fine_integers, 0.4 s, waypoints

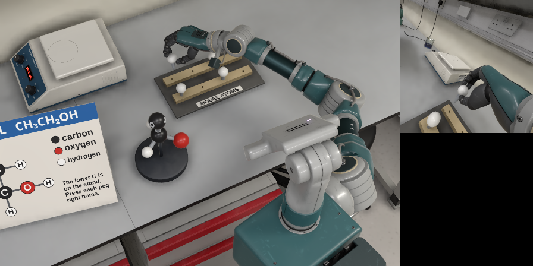R 735 -185 142, 37 34 -86, 80 35 49, 23, tips 15 28 125, 24 67 125, 6 65 125, -10 42 57, -22 42 51. Camera -275 477 1528, 45 -33 -83, -61 -79 -1
73465,-18464,14170,15421,24625,7641,2252,1530,2817,12451,2399,6650,12541,618,6488,12531,-1044,4225,5676,-2184,4182,5147

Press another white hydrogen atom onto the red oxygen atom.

69066,-17538,14721,20844,25894,6064,730,1618,3551,12303,2295,6279,12460,612,6168,12415,-1065,4243,5644,-2119,4108,5133
